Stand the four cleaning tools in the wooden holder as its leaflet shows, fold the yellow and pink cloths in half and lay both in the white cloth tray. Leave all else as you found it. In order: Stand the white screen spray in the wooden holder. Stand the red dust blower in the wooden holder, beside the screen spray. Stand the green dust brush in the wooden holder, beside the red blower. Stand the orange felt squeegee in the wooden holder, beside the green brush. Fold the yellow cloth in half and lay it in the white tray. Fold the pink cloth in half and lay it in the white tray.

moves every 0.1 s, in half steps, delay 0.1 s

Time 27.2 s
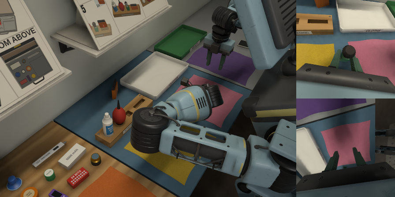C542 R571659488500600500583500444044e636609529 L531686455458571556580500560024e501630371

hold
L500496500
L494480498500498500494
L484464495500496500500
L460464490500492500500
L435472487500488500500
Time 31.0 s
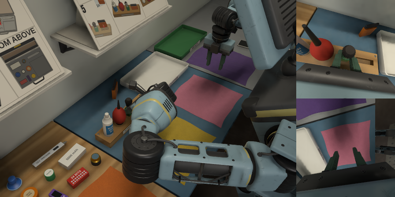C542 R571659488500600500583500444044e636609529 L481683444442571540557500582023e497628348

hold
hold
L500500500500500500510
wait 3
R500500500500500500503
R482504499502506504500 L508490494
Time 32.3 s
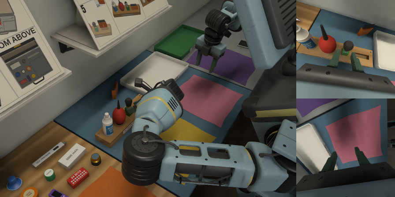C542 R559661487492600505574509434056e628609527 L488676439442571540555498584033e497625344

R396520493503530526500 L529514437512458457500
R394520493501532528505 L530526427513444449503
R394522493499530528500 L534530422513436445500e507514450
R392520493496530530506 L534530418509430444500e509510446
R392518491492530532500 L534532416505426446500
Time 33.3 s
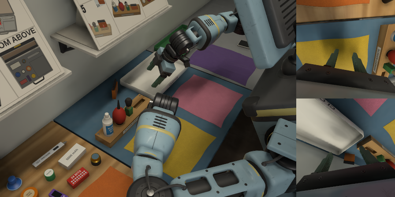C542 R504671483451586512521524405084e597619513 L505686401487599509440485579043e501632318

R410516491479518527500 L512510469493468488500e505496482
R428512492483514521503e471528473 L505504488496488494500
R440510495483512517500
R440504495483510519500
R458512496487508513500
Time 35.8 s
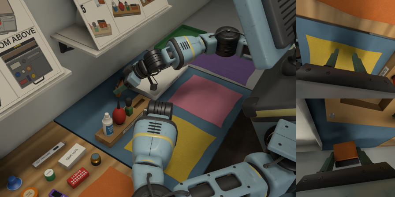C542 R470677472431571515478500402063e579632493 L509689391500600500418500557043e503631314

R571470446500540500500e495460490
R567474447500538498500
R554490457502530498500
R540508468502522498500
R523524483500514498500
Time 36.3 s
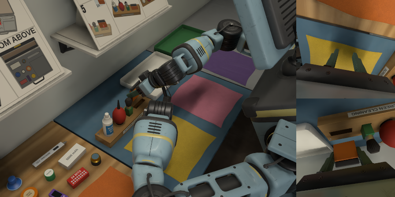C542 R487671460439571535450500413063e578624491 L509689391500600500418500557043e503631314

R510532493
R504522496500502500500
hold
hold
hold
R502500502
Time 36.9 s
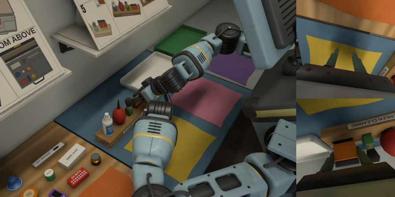C542 R490677457442571540444500417063e577627489 L509689391500600500418500557043e503631314

R504500502
R504500502
R502502502
R502506500
R500510498
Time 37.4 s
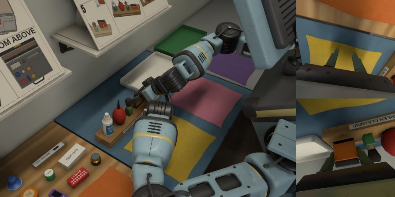C542 R491677458442571540444500417063e577627490 L509689391500600500418500557043e503631314

R500510500
R500510500
R500510500
R500512500
R500512500
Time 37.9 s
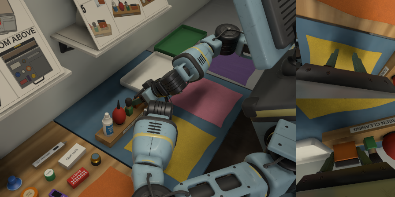C542 R491680458442571540444500417063e577628490 L509689391500600500418500557043e503631314

R500512500
R500510500
R500510500
R500508500
hold
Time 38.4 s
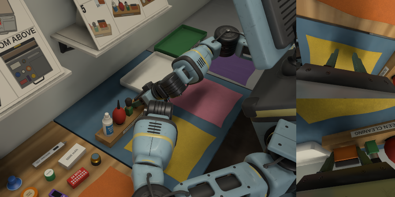C542 R491683458442571540444500417063e577630489 L509689391500600500418500557043e503631314

hold
R500502500500500500510
hold
hold
hold
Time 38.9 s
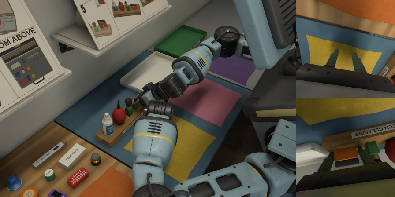C542 R491683458441571540444500417073e577630490 L509689391500600500418500557043e503631314

R504496496
R519478487
R533460478500498496500
R544458470503494490497
R552468467507484482500e506462504
R558494467512466465496
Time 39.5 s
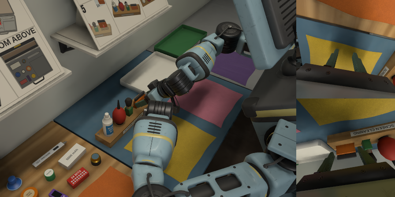C542 R496677454442572539445501416073e578626491 L509689391500600500418500557043e503631314

R564514467515448449489
R572526464513432439500
R578530460509422436494
R580530460503416440500
R580528460497412444494
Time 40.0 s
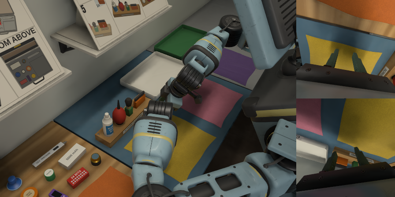C542 R516680443465590524503527404053e580620493 L509689391500600500418500557043e503631314

R576526460492414452500
R570524464488422459496
R556518471488438469500
R539512480489456479500
R518506491493478490500
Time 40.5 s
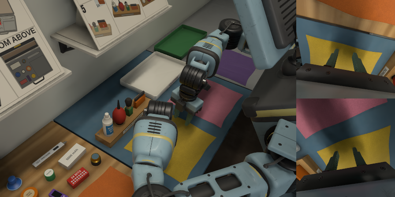C542 R536686434496600503575505434043e581626496 L509689391500600500418500557043e503631314

R504502498
R500500500500500500500
hold
R500504500 L500504500
R500516502 L498512496
R500526504502500498500 L496520494
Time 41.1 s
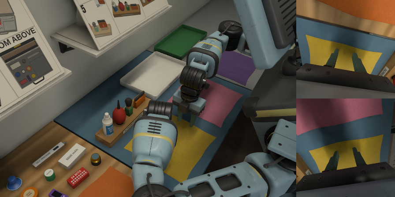C542 R538687433500600500582500442043e581628497 L509689391500600500418500557043e503631314

R500526504 L496520496500500502500
R498520502 L498516498
R500512500 L500510498
R500508500 L500506500
L500508500
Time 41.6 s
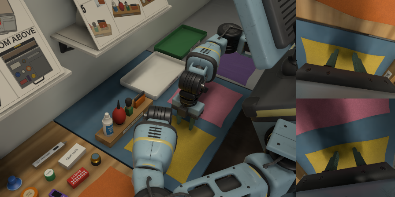C542 R538692433501600500582500442043e581630496 L509694390500600500418499557043e503633313

hold
hold
R498508502498498500490 L498508502500500498490
R494508504498498500490 L496508502500500498490
R494508504498500498490 L494506504500500500490
R494508504498500498490 L492506504500500500490
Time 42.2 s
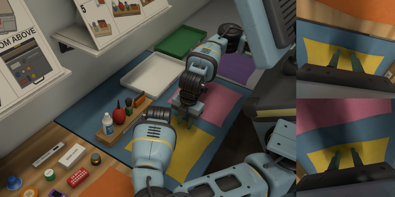C542 R538692434500600500582500443033e581630497 L508694391500600500418500557034e503633314

R496508504500500500490 L492508506500500500490
R496508504500500500490 L492506506500500500490
R496508504500500498491 L492506506500500500490
R494508504498500498493 L492506504500500500493
R494508504498500498495 L492506506502500500494
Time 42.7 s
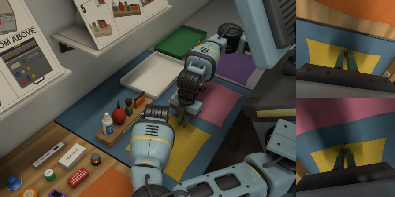C542 R536692434500600500582500443010e581631497 L507694392500600499418501557012e502633315

R494508506500500500500 L492506506
R492506508 L492504506500500500500
R490500509 L490498505
R492480510502500502500 L494478506502500502495
R498456506504500506500 L500454506504500506500
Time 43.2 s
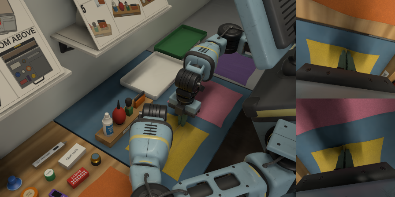C542 R535692435500600500582499443002e581631497 L505693393501600499418501557003e502633316

R504430504506500508500 L504432504506500508500
R506416506508500508500 L506418506508500508500
R505412512507500510500 L507412510507500510500
R509414520507500510500e510468506 L511414521507500512500e497458512
R522426539509500512500e535452530 L522428539509500512500
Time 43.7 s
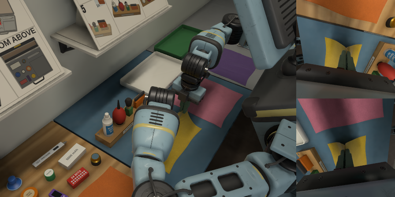C542 R535673438492600505582509443002e583619498 L506675395493600505418491557002e502627315

R533444560509500514500e556444549 L533444560509500514500
R546462582511500517500 L546462582511500517500
R553478601513500517500 L555476601513500517500
R557484609513500517500 L559482609513500517500e492466622
R559484609513500517500 L559482609513500519500
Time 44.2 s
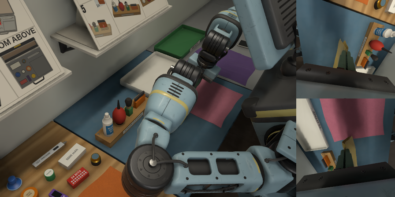C542 R545659456478596515579527445002e600610513 L516661413479597515421474555002e499617334

R559482607513498519500 L559482609515500519500
R555484609513498519500 L555484609515500519500
R542484614515500519500e630518543 L544484612515500521500e536470622
R528486620515500521500e625520528 L530484618515500523500
R504488618515500521500 L504486616517498523500
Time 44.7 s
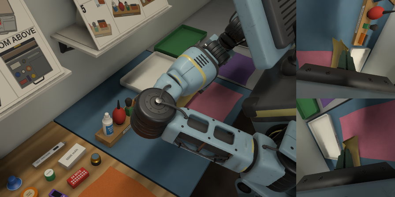C542 R560655487460588527573548450002e633613529 L531656444461588527428453551002e503609369

R476492613517500523500 L476490611517500523500
R445496601517500523500 L445496601517500521500
R423498592515500521500 L421498590515500521500
R414504582513500517500e478512501 L412502578513500519500e507512518
R414508572511500515500 L410506570511500517500e507514518
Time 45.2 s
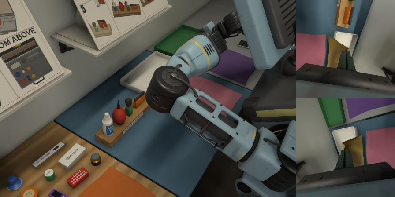C542 R551652517444573538561568459002e649621533 L523654473444574538439433542002e512609387

R417510562507500512500 L413510562509500512500e505518516
R421516556506500508500 L419516556506500508500
R425518550504500506500 L423518550504500504500
R430520544 L428520544
R434522541 L430524540500500502500
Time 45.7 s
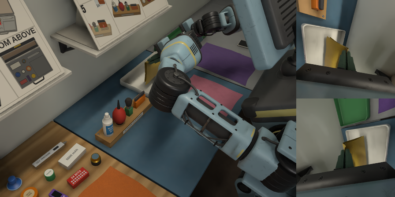C542 R529656534437565543554576464002e638624532 L501657491437565542446424536002e514614393

R436522539e450508489 L434524539
R444518533e455502488 L442520531e515522523
R457514524 L455516524e515514519
R475506511 L471506511
R492506502 L488508499
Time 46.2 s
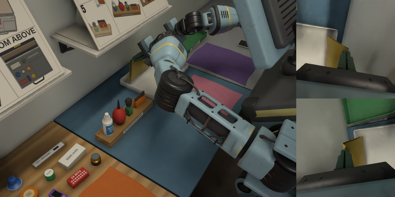C542 R515660544437565543554576464002e625626529 L487661501437565543446424536002e519621401

hold
hold
hold
hold
L498500500
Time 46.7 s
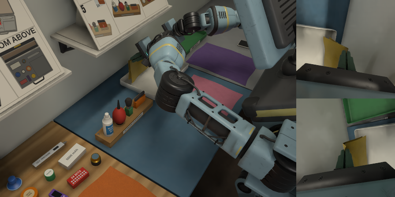C542 R512661545437565542554576464002e624626529 L485662501437565543446424536002e519621401

hold
L498500500
hold
hold
hold
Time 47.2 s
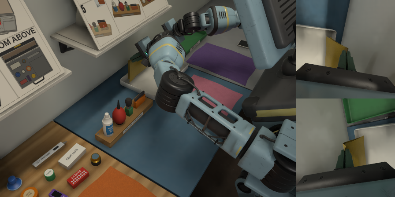C542 R512661545437565542554576463002e624626529 L484662501437565543446424536002e519621401

hold
hold
hold
hold
hold
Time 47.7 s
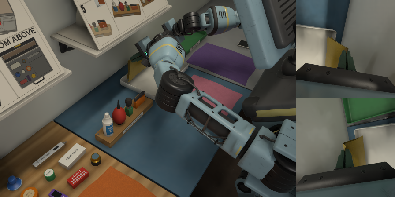C542 R512661545437565542554576463002e624626529 L484662501437565543446424536002e519621401

hold
hold
hold
hold
hold
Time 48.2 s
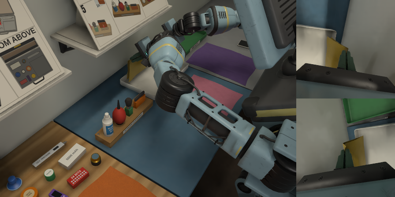C542 R512661545437565542554576463002e624626529 L484662501437565543446424536002e519621401

hold
hold
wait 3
R512514493 L510516491
R527530485500500498500 L523532483500500498500
R535540482498500494500 L529540477498500496500
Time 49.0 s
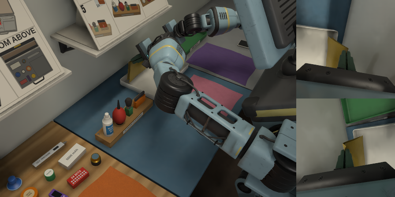C542 R513662544437565542554576463002e625626529 L485664501437565543446424537002e518622400

R537540478496500492500 L535540476496500494500
R541540474494500492500 L537542472494500492500
R543540474494500492500 L540542470492500492500
R541544474495500490500 L539544472493498490500e493506490
R539546474493502490500 L537546474493498490500
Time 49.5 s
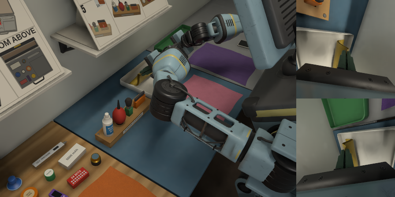C542 R525674537441571539559570461002e632630531 L497676493442571540441430540002e514626396

R539546476493502488500e514504503 L535546474491500490500
R537546478493500488500 L533544476491500488500
R531542480493500488500 L531542478493500488500
R527536483493500490516 L525534483493500490516
R516516491494500494500 L515518489
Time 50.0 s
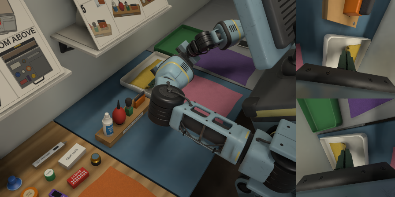C542 R534685531449579535565562456002e636632532 L505687487449579535435438544002e513629394

R508502496 L506502494
R504494496 L504494498
R504490496 L506490498
R512476491 L514476491
R525462481500500498505 L527462481500500498505
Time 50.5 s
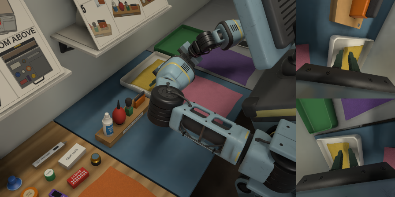C542 R537686529451581533567559455018e637632532 L508688485451581533433441545018e513630394

R542454470496500494500 L542454470496500494500
R554456461491502488510 L556456463491500488510e495466488
R562472453487502481500e522474501 L562472455485500481500e496476492
R569488449483500475507e516476501 L567490451483500475507e496490492
R571502448479500471500 L569504449481502471500e494500492
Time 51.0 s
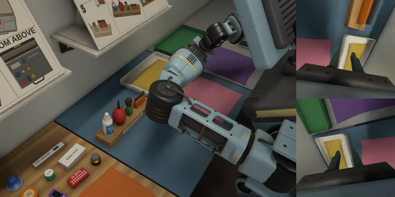C542 R551676519460588527572548451040e644627533 L522678475461588527427452549039e511623391

R571512448479502471503 L571514448479502471503
R573522448479502471500 L571524448479500471500
R573530446479500471500 L571532450479500471500
R571536448479500471500 L569536451479502473500
R565538451481502473500e506508500 L564538455481502475500e500528502
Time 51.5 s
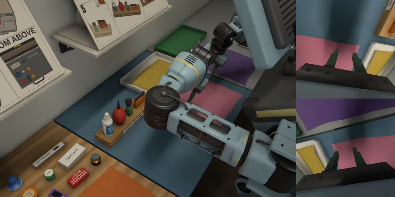C542 R571681505486598510581517444043e648626533 L541683461486599510419483556043e509626389

R550532462485502479500e504504500 L550530464487500479500
R535522474491500486500 L533522476491500486500
R519510487 L517512487494500492500
R506504496498500498500 L506504496
R500500500
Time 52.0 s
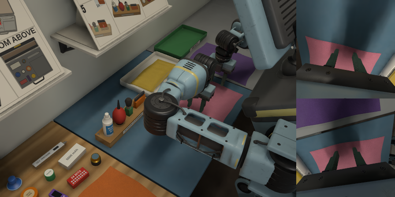C542 R581687497500600501582501443043e649628533 L551689454500600501418500557043e509632389

hold
hold
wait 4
R498506500 L500504500
R498516498500502498500 L500514498
R498522498 L500522498
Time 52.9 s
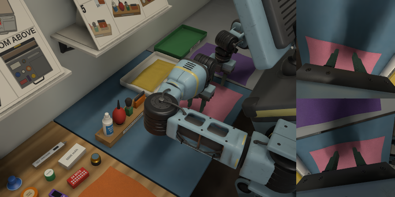C542 R581688497500600500582500443043e649628533 L551690454500600501418500557043e509633389

R498522500 L500520500
R498516500 L500514500
R500510500 L500510500
R500508500 L500508498
L500508500498500500500
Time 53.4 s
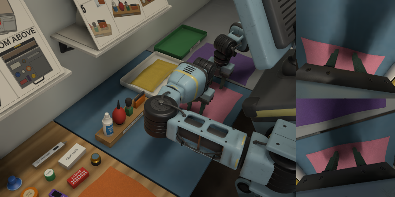C542 R580692497500600501581500442043e648630533 L551694454500600501418500557043e509635389

R500506500
hold
hold
R498506500498498500490 L496508500500500500490
R496506502496498500490 L494508502500500500490
R494506504496500498490 L494508504500500500490
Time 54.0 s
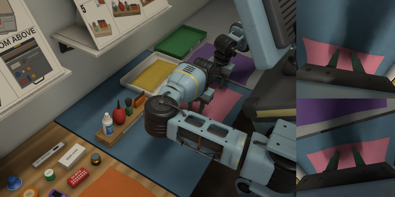C542 R580692497500600500582501443035e648630533 L551694454500600500418500557034e509635389

R496506504498500498490 L492508506500500500490
R494506504498500500490 L492508506500500500490
R496506502498500500490 L492508506500500500490
R496506504500500498490 L492508504500500500491
R496506504500500498493 L492508504500500500493
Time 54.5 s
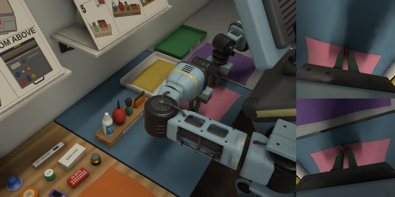C542 R578692498500600500582500442012e647630533 L550694455500600500418500557008e509635389

R494506506498500500494 L492508504
R494506506 L492506506500500500495
R494504506 L490504505
R492498508502500500495 L490498505500500502500
R494480508504500504500 L490480503504500506500
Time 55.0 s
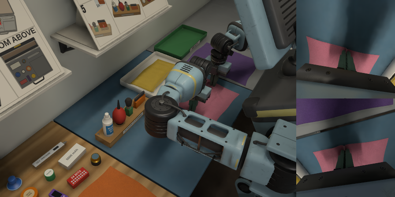C542 R577692499500600499582499443002e646630533 L548694456501600500418501558002e509635389

R496458506506500508500 L492458502506500508500
R496434506509500512500 L494434502507500512500
R492420508511500515500 L494420504509500516500
R488414509513500517500e512464499 L488414507513500519500e502434496
R483416513515500519500e510464497 L483416511513500521500e506436498
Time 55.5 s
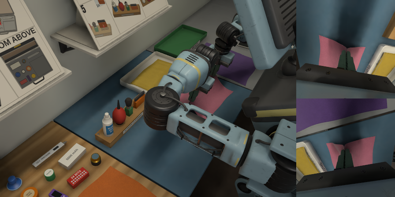C542 R575677500489599506581512443002e649626533 L546678457490599508419487557002e509627389

R471426523517500523500e508472496 L471426519515500523500e504448498
R458440534519498525500 L461438528519498527500
R448456541521498527500 L448454537521498529500
R444468545521500529500 L442468541519498529500
R439478549521500529500 L440476545519498529500
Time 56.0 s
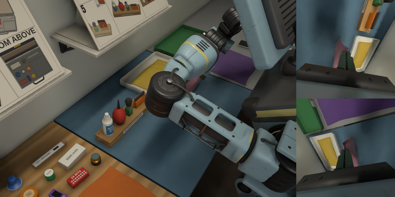C542 R564659508467592522576540448002e650619532 L536661465467591523425459552002e511613388

R435482551521500529500 L436478547520500531500
R429484554521500529500e488504501 L429482550521500529500e506486502
R425488556521500527500 L423486552519498527500
R423494558517500523500 L421492554515498523500
R425502556513500519500 L421502552511498519500
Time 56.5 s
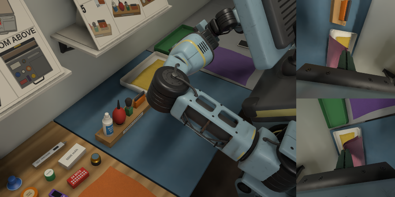C542 R545654522445575537562566458002e647621533 L518655478445574538438433542002e512610389

R429510552509500512500 L425508548509500512500
R433514549508500506500e458504496 L430512544506500508500
R436516545506500504500 L432516543504500506500
R438516545504500504500 L434518541502500506500e511520523
R438520545502500504500 L434518541502500504500
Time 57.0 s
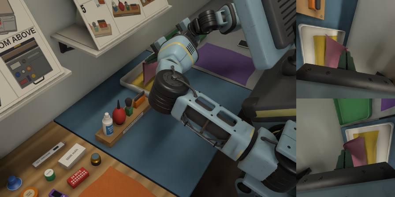C542 R526656535438567541556574462002e636623532 L499657491439567542445426537002e514615393

R440520545504500504500 L436518541502500504500
R448516537 L444514533
R460512530 L457512524502498502500
R479508517502502502500 L475506513
L490504503502500502500
